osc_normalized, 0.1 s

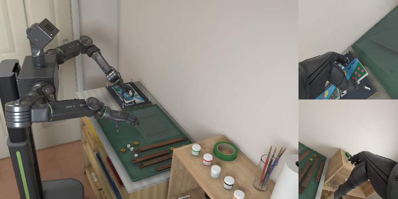R 462 -390 1157, 42 -3 -91, 90 -8 42, 81, tips 13 -10 103, 18 89 104, 3 90 105, -11 90 102, -24 88 86. L 553 246 926, 4 -3 -100, -96 -27 -3, 52, tips 12 -7 104, 20 -72 105, 5 -72 105, -8 -35 48, -18 -34 44. Base. Camera 296 -1507 2000, 19 83 -52, 98 -19 6

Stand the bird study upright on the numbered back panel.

[-0.001, 0.002, 0.001, 0.000, 0.000, 0.000, -1.00, 0.000, 0.000, 0.000, 0.000, 0.000, 0.000, 0.000, 0.000, 0.000, 0.000, 0.000, 0.000, 0.000, 0.000, 0.000, 0.006, 0.063, -0.081, 0.000, 0.000, 0.000, 0.09, 0.000, 0.000, 0.000, 0.000, 0.000, 0.000, 0.000, 0.000, 0.000, 0.000, 0.000, 0.000, 0.000, 0.000, 0.000, 0.000, 0.000, 0.000]
